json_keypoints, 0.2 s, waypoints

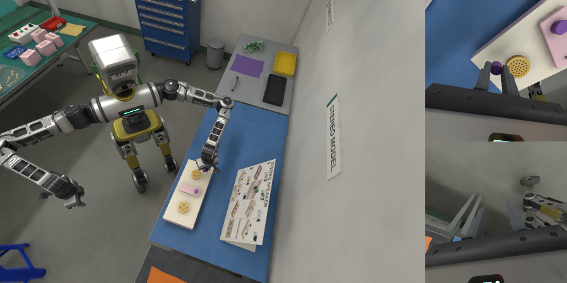R 330 -360 953, 0 0 -100, -100 1 0, 40. L 429 253 905, 0 1 -100, -10 -100 -1, 21. Base. Camera 814 -7 1932, -44 31 -84, 47 88 8
{"right": {"points": [329.8, -359.5, 1073.2, 359.6, -360.2, 953.1, 299.5, -359.5, 953.2]}, "left": {"points": [428.6, 252.5, 1025.2, 426.7, 232.8, 905.1, 430.7, 273.5, 905.3]}, "base": [0.0, 0.0, 0.000]}

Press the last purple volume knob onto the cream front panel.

{"right": {"points": [329.9, -359.6, 1073.2, 359.6, -360.2, 953.2, 299.5, -359.5, 953.3]}, "left": {"points": [438.6, 202.8, 1033.2, 435.2, 188.5, 913.3, 441.9, 215.5, 913.1]}}
